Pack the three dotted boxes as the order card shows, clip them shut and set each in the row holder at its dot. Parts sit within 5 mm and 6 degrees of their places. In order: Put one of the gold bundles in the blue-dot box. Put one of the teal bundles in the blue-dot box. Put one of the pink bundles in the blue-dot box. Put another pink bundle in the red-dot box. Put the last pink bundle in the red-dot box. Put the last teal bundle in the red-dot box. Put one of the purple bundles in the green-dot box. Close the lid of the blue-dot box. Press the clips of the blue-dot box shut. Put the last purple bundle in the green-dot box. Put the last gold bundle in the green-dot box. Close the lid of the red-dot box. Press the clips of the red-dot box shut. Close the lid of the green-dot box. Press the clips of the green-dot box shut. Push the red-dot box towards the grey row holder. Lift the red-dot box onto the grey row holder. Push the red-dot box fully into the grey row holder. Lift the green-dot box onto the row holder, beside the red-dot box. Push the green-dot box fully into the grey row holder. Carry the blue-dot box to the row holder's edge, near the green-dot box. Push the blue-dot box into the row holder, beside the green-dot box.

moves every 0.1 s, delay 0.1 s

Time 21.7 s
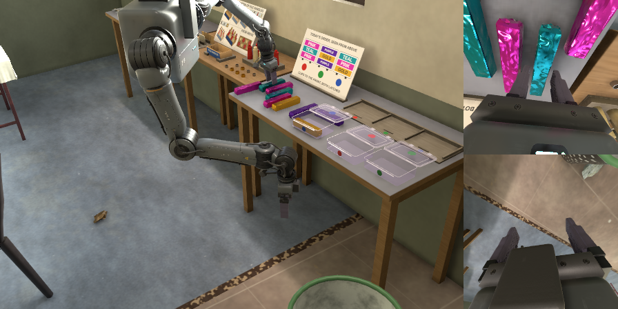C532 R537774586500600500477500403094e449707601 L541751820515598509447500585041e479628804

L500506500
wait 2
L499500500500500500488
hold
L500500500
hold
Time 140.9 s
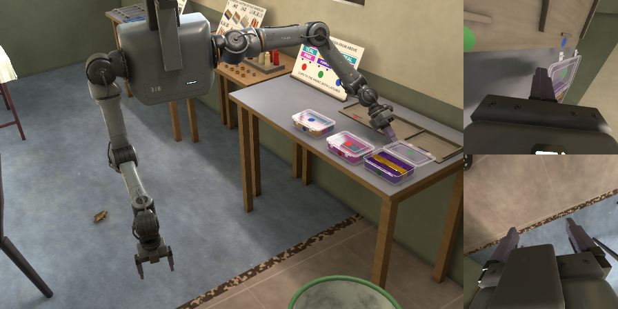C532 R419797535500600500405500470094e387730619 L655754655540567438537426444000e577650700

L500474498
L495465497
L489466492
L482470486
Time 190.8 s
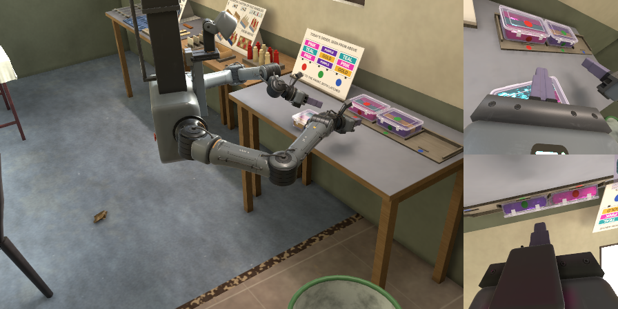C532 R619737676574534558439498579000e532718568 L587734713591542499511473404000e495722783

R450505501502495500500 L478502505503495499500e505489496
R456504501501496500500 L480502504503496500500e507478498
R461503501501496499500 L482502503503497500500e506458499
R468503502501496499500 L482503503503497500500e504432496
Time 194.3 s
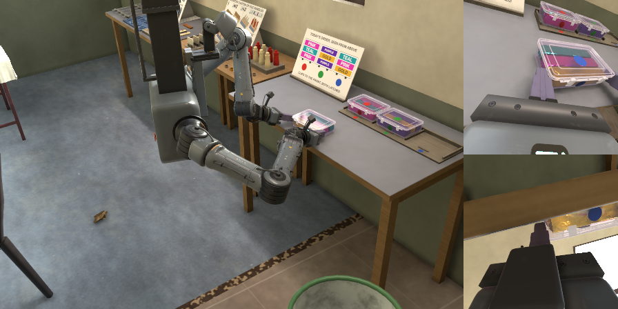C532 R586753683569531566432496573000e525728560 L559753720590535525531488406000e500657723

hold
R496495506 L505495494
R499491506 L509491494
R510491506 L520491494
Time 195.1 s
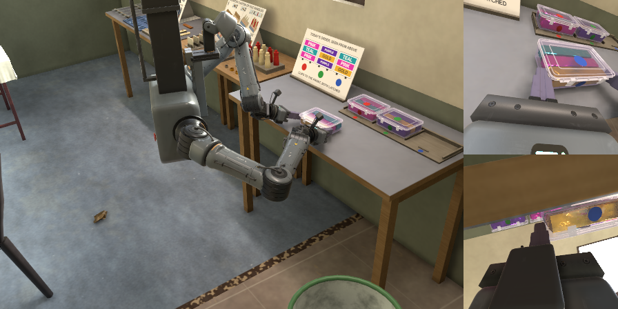C532 R595750682569531565432496574000e526727562 L568750719590536526531489406000e500657731

R495499506
L503498494
hold
hold
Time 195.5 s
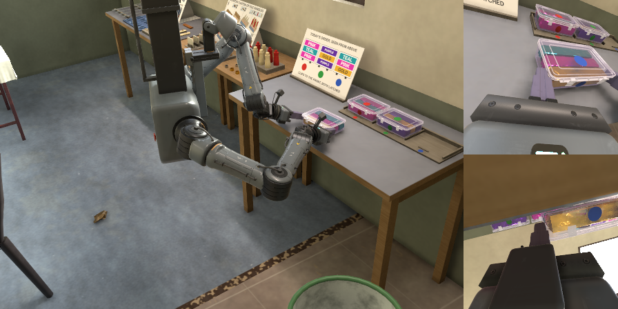C532 R597750682569531565432496574000e527727562 L570750719590536525531489406000e501658734

hold
hold
hold
B500500498
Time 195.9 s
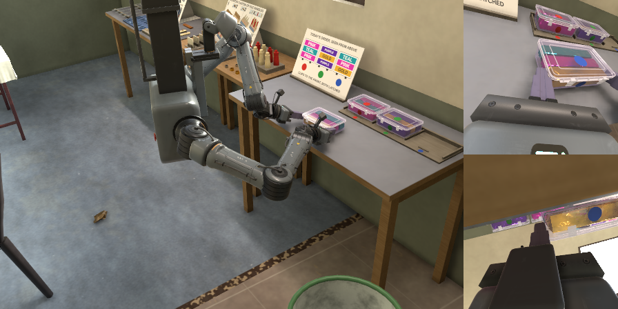C532 R597750682569531565432496574000e527727562 L570750719590536525531489406000e501658734

B500500496
B500500493
B500500491
B500500489
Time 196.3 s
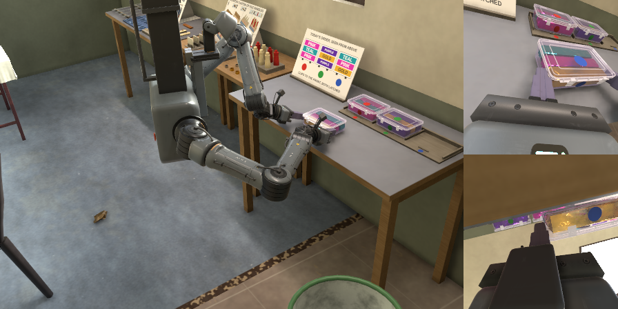C532 R597750680570531564433496574000e526727561 L571750718590536524530489405000e502658733

B500500487
B500500485
B500500485
B500500484
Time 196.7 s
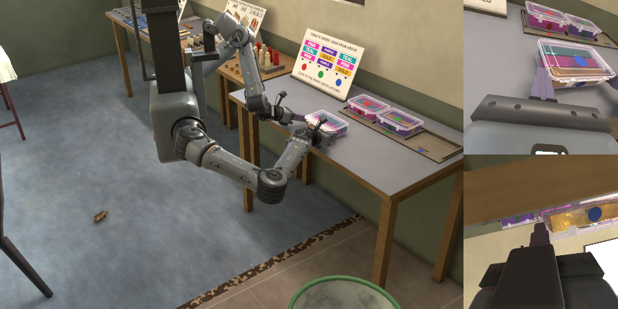C532 R597750674572531561436496577000e521727557 L573750712591536521526489404000e504658730

B500500483
B500500483
B500500484
B500500486
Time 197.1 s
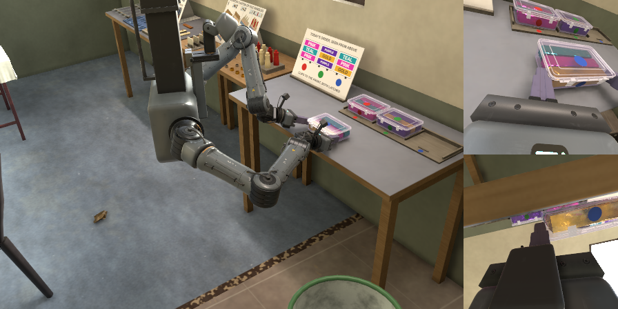C532 R598750665575531558440496580000e516727553 L575750705592536516522489403000e507658727

B500500487
B500500488
B500500490
B500500492
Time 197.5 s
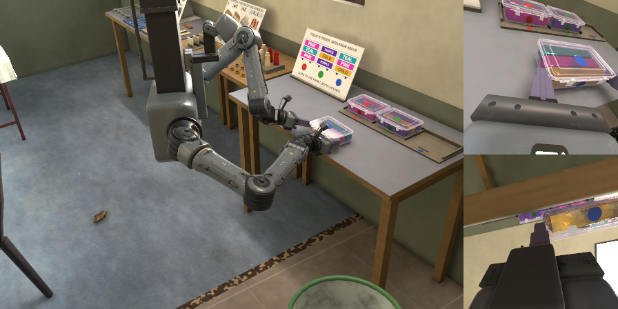C532 R598750658578531555444496583000e511727550 L577750699593536512518489402000e510658724

B500500495
hold
B500500499
B500500497
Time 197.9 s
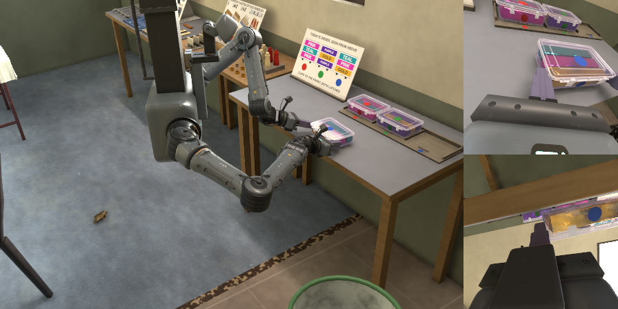C532 R597750656579531553445496583000e509727549 L577750697593536511516489402000e511658722

hold
hold
hold
hold
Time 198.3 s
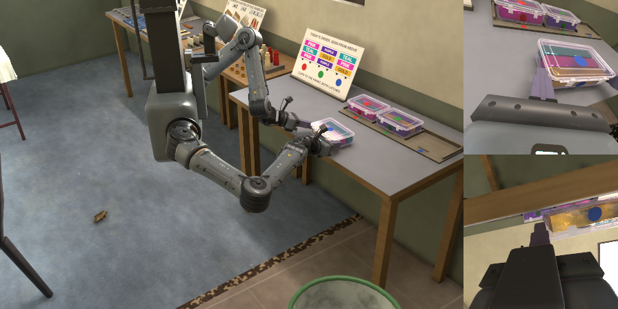C532 R597750655579531553445496584000e509727548 L578750696593536510515489402000e511658722

R498498506501498500500 L505498492e502503505
R501498503 L508498489e504506509
R504498499 L512498486499503499500e507510513
R507498496501498500500 L515498483e508512515
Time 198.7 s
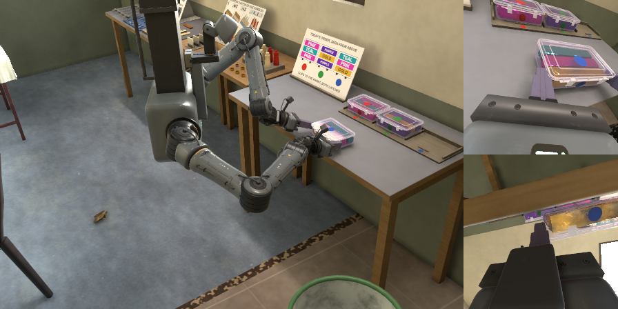C532 R598750654579531552446496584000e509727548 L579750695593536510515489402000e512660724

R506498498 L514498485498503499500e507511513
R502498501 L510498488e505508510
R499498505 Le502504506
L503498494
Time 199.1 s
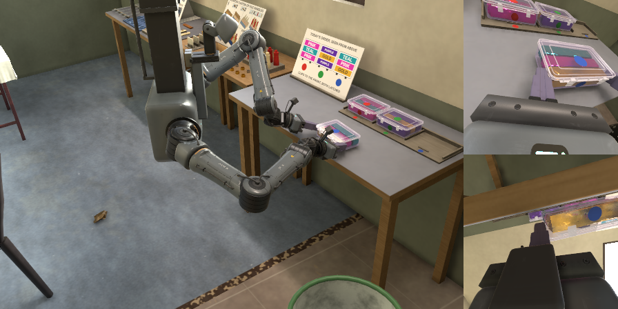C532 R602750650580532552447496585000e508726547 L583750691593536509514488402000e515664728

hold
hold
R500497505501498500500 L508498492499503499500e501503506
R506497502501499500500 L515497489499504499500e503507513
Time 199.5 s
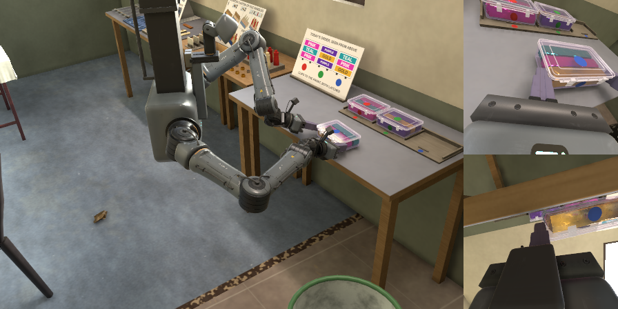C532 R603750649580532552447496585000e508726547 L583750691593536509514488402000e516665729

R516496498501500499500 L526495486499505499500e505513521
R526494494501502499500 L537494482499506499500e506518526
R533493491501503500500 L546493480499507499500e506523526
R536493489501503500500 L550492478499508499500e506523520
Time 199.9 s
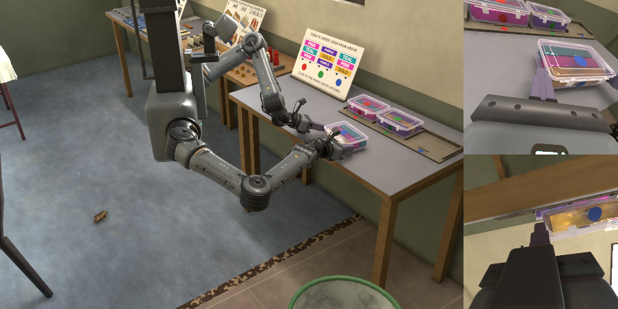C532 R610749645582532548451496587000e509725548 L593750687593536505509488401000e518670736

R536493488501504499500 L550491477498509499500e506516507
R536492488501504499500 L550491477498509499500e507516500
R536493488501505500500 L550492476499510499500e508517494
R536494487501505500500 L550493475499510499500e510522490
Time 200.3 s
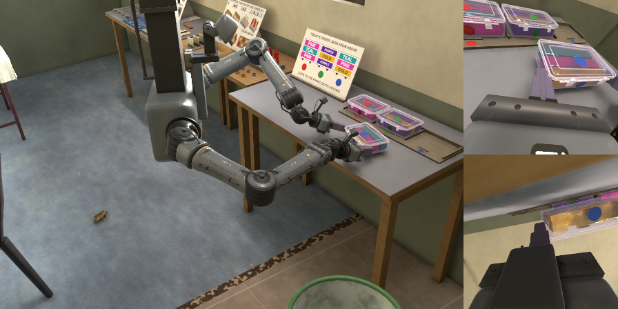C532 R627747635586532540459496591000e513723553 L614748679593536496500488401000e521679740

R536494486501503499500 L546493473499508499500
R535495486501501499500 L541494471
R533495485 L537495469
R530496486 L532497470
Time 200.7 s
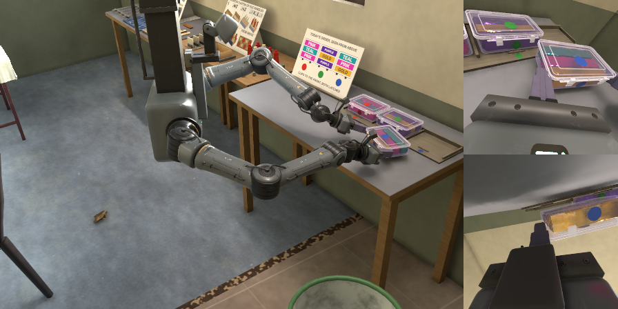C532 R643746625589531533466496594000e518722560 L634746670592536489492488401000e525688732

R521497492 L523497476
R512498498 L513497482
L505498488
L501499492
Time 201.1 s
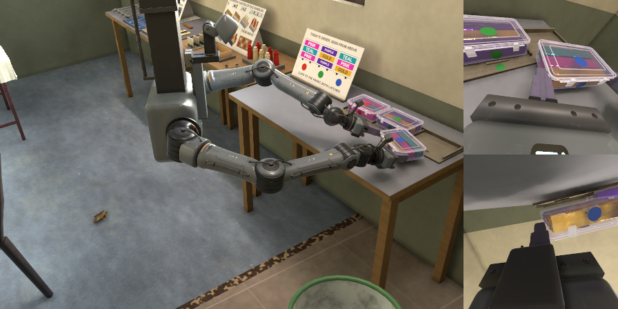C532 R654745617589531533467496594000e521721565 L644745662592536488492488401000e527695719

R498498509
hold
R500498509 L501498493
R503498510 L504498494
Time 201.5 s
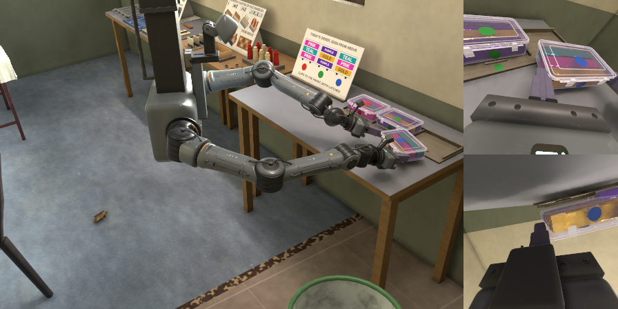C532 R654745617589531533467496594000e521721566 L645745662592536488492488401000e527695718

R507499511 L508499495499502499500
R512499513 L514499496
R517499514 L519500498
R519499514 L521500498
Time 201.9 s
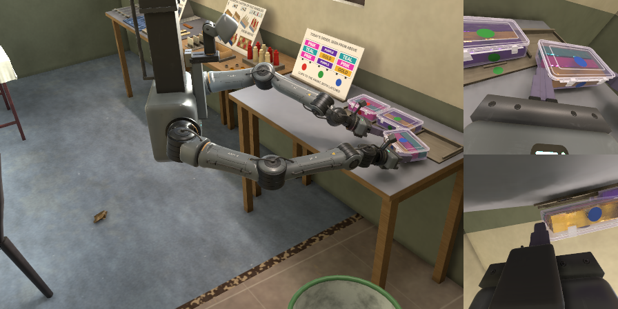C532 R657746617589531533467496594000e524720570 L648746663592536488492488401000e527698716

R518500514 L519501498
R513502513 L514502496
R507503512 L509504495
R502504510 L504505494
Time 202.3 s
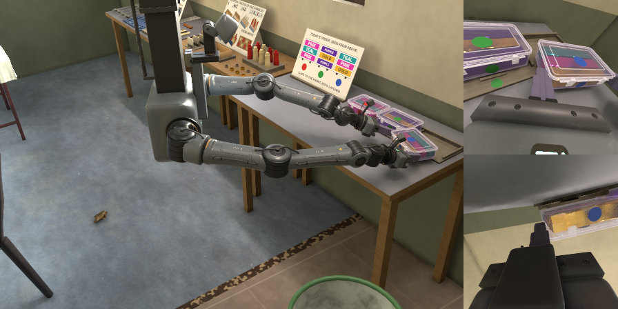C532 R665747619589531533466496594000e528719585 L656747664592536488492488401000e526707707

R500505509 L502506493
R500505508 L501505494e500508502
R499506508 L500506495499502499500
R499506507 L499506496
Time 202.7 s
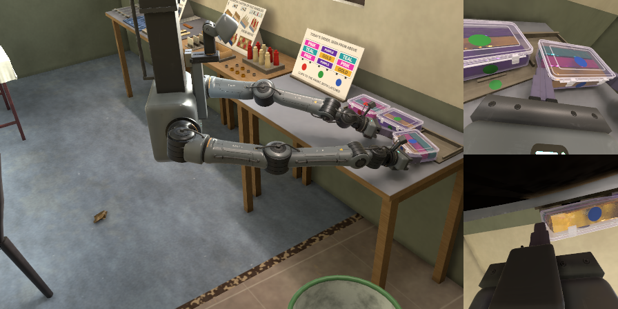C532 R667749619589531533467496594000e529720589 L657749664593535488492488401000e525711705

R498505506 L498507496
R498503506
hold
hold
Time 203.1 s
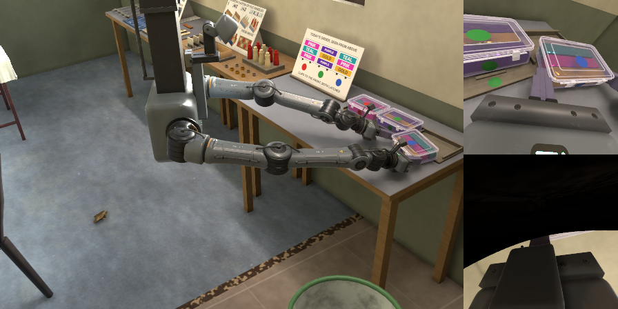C532 R667751619589531533466496594000e529720590 L657751664593534487491487401000e526712706

R499501503 L499502500
R500501499 L497502504
R497500494 L492501507
R493497490 L488497509
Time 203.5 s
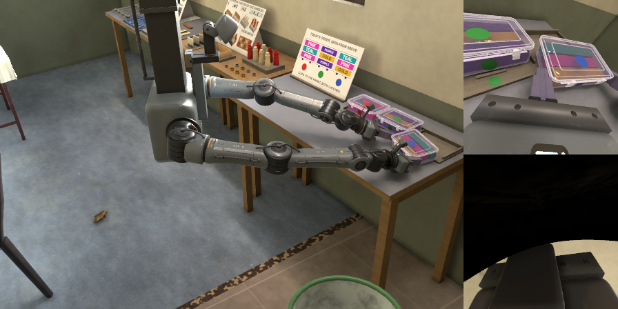C532 R667752619589531534465496594000e529720591 L657752665593535486490487401000e526711709

R490497488500501501500 L487494506
R486498491499502502500 L485491502
R476497494498503504500 L477486503
R466495499497504506540 L468482507500500501540
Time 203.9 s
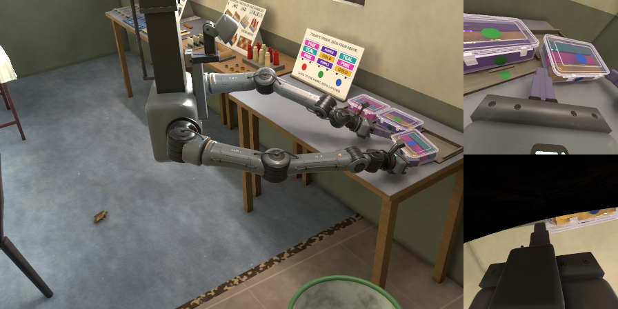C532 R662750615589532533467496594000e526721578 L651749668593535486490487401000e528703721

R463495511496504507540 L461481510501498504540
R466497524496504508540 L458482511501496507540
R477498534496504508540 L458481511501496508540
R488499536496504508540 L459482512502496508540
